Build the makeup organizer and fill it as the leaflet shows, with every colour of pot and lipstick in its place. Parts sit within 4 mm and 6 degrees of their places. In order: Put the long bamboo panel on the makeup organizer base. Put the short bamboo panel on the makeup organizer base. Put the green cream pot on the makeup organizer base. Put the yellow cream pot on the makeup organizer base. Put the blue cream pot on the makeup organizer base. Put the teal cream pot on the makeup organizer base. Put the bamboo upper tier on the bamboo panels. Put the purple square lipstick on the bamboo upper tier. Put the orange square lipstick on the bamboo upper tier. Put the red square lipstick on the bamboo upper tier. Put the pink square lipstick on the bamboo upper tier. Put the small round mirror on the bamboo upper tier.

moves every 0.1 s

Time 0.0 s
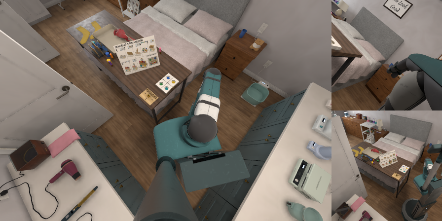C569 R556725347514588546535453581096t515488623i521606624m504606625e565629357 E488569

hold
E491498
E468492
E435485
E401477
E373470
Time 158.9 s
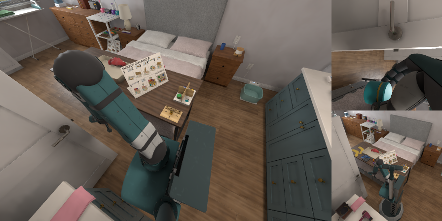C555 R387664355492579561401499489038t515518625i521572626m504572625e449540310 E430555

B492500513
B485500522
B478499529
B471499537
B466499543
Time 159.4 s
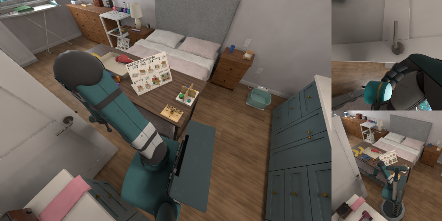C555 R387664355493579561401500489038t515518625i521572626m504572625e449540310 E430555

B461498549
R500499499 B456498557
B451497562
B447497567
B443496573
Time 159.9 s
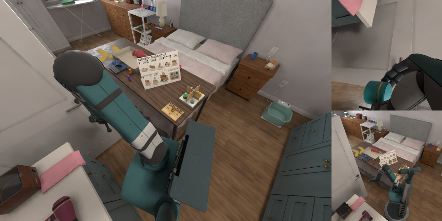C555 R387664355493579561401499489038t515518625i521572626m504572625e447540313 E430555

B440496577
R500500499 B438495581
B436495583
B433495585
B432495585
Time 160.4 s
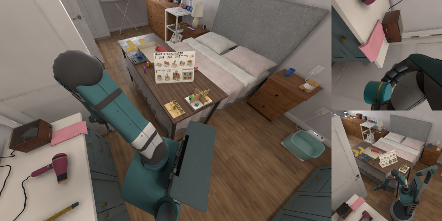C555 R387664355492579561401499488038t515518625i521572626m504572625e447540313 E430555

B432494588
B433494588
R500500500 B433494585
B435495582
B436495580
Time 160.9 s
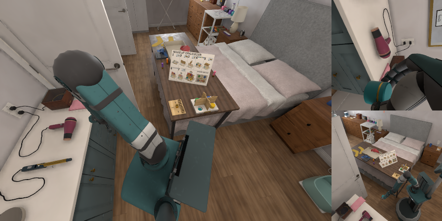C555 R387664355492579561401499488038t515518625i521572626m504572625e447540313 E430555

B439495578
B442495575
Rt502510498i500493498m499498499 B446496569
B449496563
R500500501 B454497558
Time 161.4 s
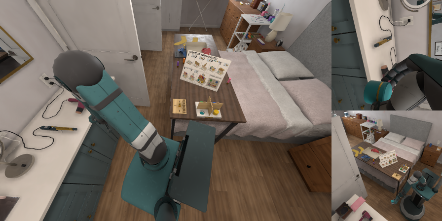C555 R387664355492579561401499488038t515518625i522572626m503572625e447540312 E430555

B459497552
B464497544
R499501501 B470498537
B476498528
B482499520
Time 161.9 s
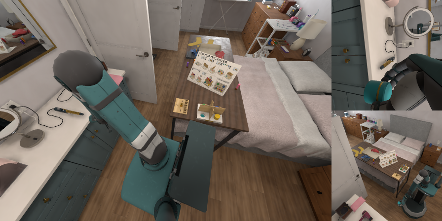C555 R387664355492579561401499489038t516518624i522572625m503572625e448540311 E430555

R499500501 B488499513
R500500501 B494499506
B496499503
B491499503
B483499505
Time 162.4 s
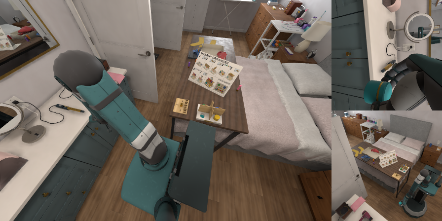C555 R388665355493579561401500489038t516518624i522572625m503572625e449540311 E430555

B473499503
B465499501
B457499499
Rt500510499m501498500 B451500500
B444500501
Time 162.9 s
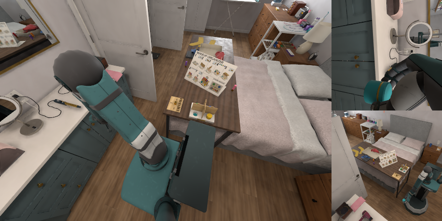C555 R387664355493579561401500489038t515518625i522572625m504572625e447540311 E430555

B439500503
B434500505
B430501506
B427501507
B426501509
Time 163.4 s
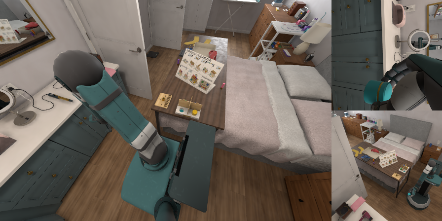C555 R387664355493579561401500489038t515518625i522572625m504572625e449540310 E430555

B426500511
B426500512
B428500512
B431501512
B435500512
